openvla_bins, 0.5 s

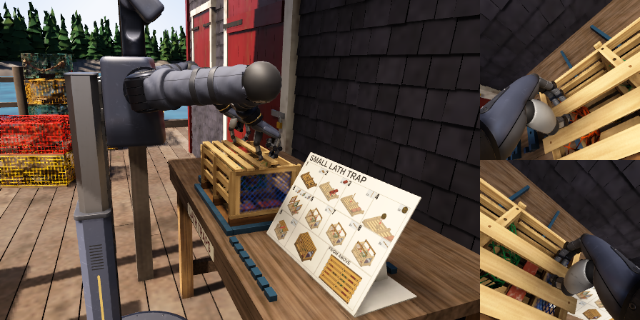R 89 -12 1221, -4 96 26, 94 -6 34, 21, tips 14 28 124, 23 64 125, 6 64 125, -10 42 56, -22 41 51. L -4 -84 1469, -4 96 27, -94 5 -34, 21, tips 15 -29 124, 24 -65 125, 7 -65 125, -10 -43 56, -22 -42 51. Base. Camera 545, 2 -96 -27

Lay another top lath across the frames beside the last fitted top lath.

128 133 130 128 128 128 17 128 128 128 128 128 128 128 128 128 128 128 128 128 128 128 128 134 130 128 128 127 16 128 128 128 128 128 128 128 128 128 128 128 128 128 128 128 128 128 128
